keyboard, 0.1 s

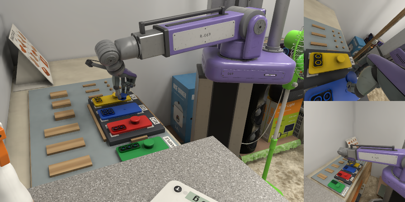R -117 428 909, -1 100 1, 39 -1 92, 29, tips 15 25 122, 24 70 123, 6 69 123, -8 29 64, -17 31 56. Base. Camera 526, 0 45 89, 100 0 0

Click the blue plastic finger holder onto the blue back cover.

> d2 f7 s6 x15
